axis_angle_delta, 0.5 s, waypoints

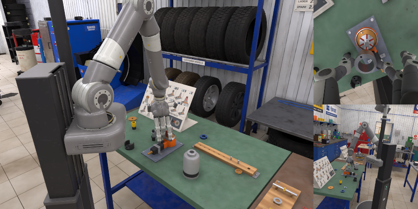R 333 303 115, 0 0 -100, 15 -99 0, 53, tips 0 -40 176, 30 100 175, 0 37 178, -30 99 175. Base. Camera 229 -784 752, 8 91 -40, 100 -9 -2

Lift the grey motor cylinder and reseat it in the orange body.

position: 0.3 0.0 0.1; rotation: 0.58 -0.80 -0.12 0.1; gripper: 3.9; thumb: 0.0 1.6 -0.4; index: 0.0 0.0 0.0; middle: 0.0 -2.3 -0.6; ring: 0.0 0.0 0.0
base: 0.0 0.0 0.0
